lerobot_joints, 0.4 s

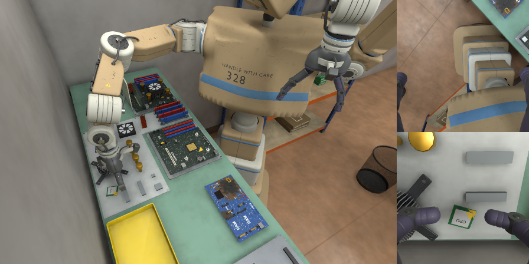R joints 103 29 -121 62 -71 21 81, 489 -356 46, -1 1 -100, 74 67 0, 45, tips 0 -31 130, 0 30 130. L joints 161 17 -111 108 -69 63 -90, 279 153 352, 0 0 -100, 0 -100 0, 126, tips 0 75 146, 0 -74 147. Torso joints 456. Base. Camera 837 0 719, -68 -18 -71, -29 96 3
{"right_j1.pos": 103.0, "right_j2.pos": 29.4, "right_j3.pos": -121.0, "right_j4.pos": 62.5, "right_j5.pos": -71.3, "right_j6.pos": 20.9, "right_j7.pos": 81.4, "right_grip.pos": 36, "right_thumb_x.pos": 0.0, "right_thumb_y.pos": -31.5, "right_thumb_z.pos": 130.3, "right_index_x.pos": 0.0, "right_index_y.pos": 30.4, "right_index_z.pos": 130.5, "left_j1.pos": 161.4, "left_j2.pos": 16.8, "left_j3.pos": -111.4, "left_j4.pos": 108.2, "left_j5.pos": -69.4, "left_j6.pos": 62.8, "left_j7.pos": -89.8, "left_grip.pos": 100, "left_thumb_x.pos": 0.0, "left_thumb_y.pos": 74.6, "left_thumb_z.pos": 146.0, "left_index_x.pos": 0.0, "left_index_y.pos": -74.0, "left_index_z.pos": 146.6, "t1.pos": 455.6, "forward.pos": 0.0, "left.pos": 0.0, "turn_left.pos": 0.0}

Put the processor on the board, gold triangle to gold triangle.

{"right_j1.pos": 93.8, "right_j2.pos": 20.8, "right_j3.pos": -124.1, "right_j4.pos": 35.7, "right_j5.pos": -70.1, "right_j6.pos": 27.8, "right_j7.pos": 82.2, "right_grip.pos": 36, "right_thumb_x.pos": 0.0, "right_thumb_y.pos": -31.4, "right_thumb_z.pos": 130.3, "right_index_x.pos": 0.0, "right_index_y.pos": 30.4, "right_index_z.pos": 130.4, "left_j1.pos": 161.0, "left_j2.pos": 17.1, "left_j3.pos": -111.1, "left_j4.pos": 108.8, "left_j5.pos": -69.1, "left_j6.pos": 62.4, "left_j7.pos": -89.1, "left_grip.pos": 100, "left_thumb_x.pos": 0.0, "left_thumb_y.pos": 74.6, "left_thumb_z.pos": 146.0, "left_index_x.pos": 0.0, "left_index_y.pos": -74.0, "left_index_z.pos": 146.6, "t1.pos": 458.3, "forward.pos": 0.1, "left.pos": -0.1, "turn_left.pos": 0.0}
